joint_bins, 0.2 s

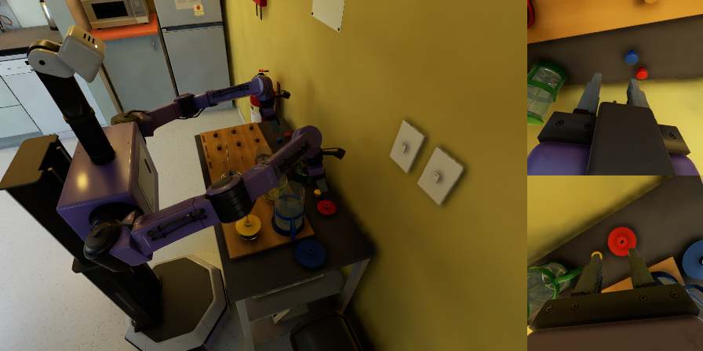R joints 108 7 62 53 77 85 37, 695 -89 115, 33 -11 -94, -32 -95 0, 42. L joints 74 45 121 73 -74 -106 -144, 660 314 103, 29 -11 -95, 34 94 -1, 44. Torso joints 665. Base. Camera 322 -675 818, 18 69 -70, 96 -29 -3

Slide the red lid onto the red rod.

114 128 127 123 126 113 130 114 129 116 125 98 107 149 130 118 128 128 128 128
